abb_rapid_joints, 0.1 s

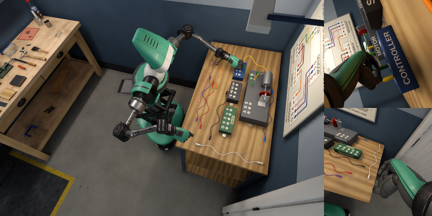R joints 126 102 -81 115 104 -82 28, 414 -395 231, 1 35 -94, 100 -9 -3, 9, tips 17 30 106, 18 64 108, 6 43 74, -10 40 66, -22 39 59. L joints 84 77 -84 103 12 -18 0, 669 383 81, 81 47 -35, -51 86 -4, 0, tips 17 -36 106, 19 -55 109, 7 -45 63, -10 -42 56, -22 -41 51. Torso joints 181. Base. Camera 558 -827 1347, -26 43 -86, 93 34 -11
T_ROB_R: MoveAbsJ [126.5,102.4,-80.9,115.4,103.6,-82.1,28.4], vmax, fine, tool0;
T_ROB_R: g_MoveTo 8.8;
T_ROB_R: Set_thumb [17.3,29.9,106.3];
T_ROB_R: Set_index [17.7,64.2,107.7];
T_ROB_R: Set_middle [6.5,43.2,73.7];
T_ROB_R: Set_ring [-10.0,40.1,65.8];
T_ROB_R: Set_little [-21.6,39.2,59.3];
T_ROB_L: MoveAbsJ [84.2,77.2,-83.7,102.8,12.4,-17.8,-0.4], vmax, fine, tool0;
T_ROB_L: g_MoveTo 0.0;
T_ROB_L: Set_thumb [17.4,-36.1,106.2];
T_ROB_L: Set_index [18.6,-54.6,108.7];
T_ROB_L: Set_middle [6.6,-44.6,62.9];
T_ROB_L: Set_ring [-9.8,-41.7,56.2];
T_ROB_L: Set_little [-21.8,-41.4,51.0];
Set_torso [181.3];
Set_base [0.0,0.0,0.0];

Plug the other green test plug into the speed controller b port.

T_ROB_R: MoveAbsJ [126.5,102.3,-80.9,115.4,103.6,-82.1,28.5], vmax, fine, tool0;
T_ROB_R: g_MoveTo 8.9;
T_ROB_R: Set_thumb [17.3,29.3,106.4];
T_ROB_R: Set_index [17.0,64.2,107.6];
T_ROB_R: Set_middle [6.4,43.2,73.8];
T_ROB_R: Set_ring [-10.4,40.0,65.7];
T_ROB_R: Set_little [-20.9,38.9,58.6];
T_ROB_L: MoveAbsJ [83.2,77.0,-83.2,102.6,11.0,-17.7,0.8], vmax, fine, tool0;
T_ROB_L: g_MoveTo 0.3;
T_ROB_L: Set_thumb [18.4,-43.1,102.2];
T_ROB_L: Set_index [20.6,-46.6,103.7];
T_ROB_L: Set_middle [6.6,-44.7,62.6];
T_ROB_L: Set_ring [-10.6,-43.6,55.4];
T_ROB_L: Set_little [-21.1,-40.8,51.7];
